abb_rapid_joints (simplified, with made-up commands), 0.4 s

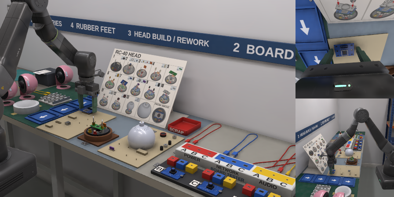R joints -3 48 82 0 50 12, 590 -36 28, -1 0 -100, -15 -99 0, 74. Torso joints 435. Base. Camera -630 -959 596, 84 43 -33, 45 -89 1
MoveAbsJ [-3.1,47.6,82.4,0.0,50.3,11.8], v10, fine, tool0;
g_MoveTo 74.2;
Set_torso [434.7];
Set_base [0.0,0.0,0.0];

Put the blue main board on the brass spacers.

MoveAbsJ [-3.2,47.6,82.9,-0.2,49.4,12.0], v10, fine, tool0;
g_MoveTo 58.2;
